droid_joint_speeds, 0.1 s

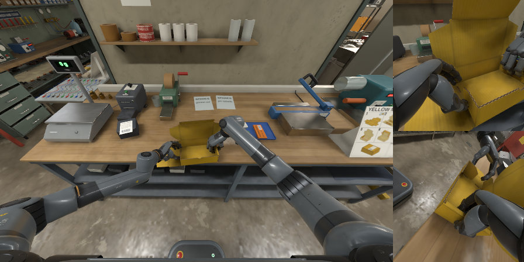R joints 38 25 -34 74 65 -79 -64, 590 -116 895, 4 -15 -99, -6 99 -15, 4, tips 15 41 121, 25 60 122, 6 62 121, -14 63 120. L joints 25 54 -65 94 -25 -15 126, 570 105 906, 19 -57 -80, -98 -4 -20, 48, tips 17 -14 124, 26 -78 125, 6 -79 125, -15 -79 121. Torso joints 778. Base. Head 0 46. Camera 125 1 1535, 70 0 -71, 0 -100 0

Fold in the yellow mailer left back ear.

[0.00, 0.00, 0.00, 0.00, 0.00, 0.00, 0.01, 0.99, 0.000, 0.000, 0.000, 0.000, 0.000, 0.000, 0.000, 0.000, 0.000, 0.000, 0.000, 0.000, -0.04, -0.01, 0.03, -0.01, -0.03, 0.02, 0.00, 0.51, 0.000, 0.000, 0.000, 0.000, 0.000, 0.000, 0.000, 0.000, 0.000, 0.000, 0.000, 0.000, 0.000, 0.000, 0.000, 0.00, 0.00, 0.00]
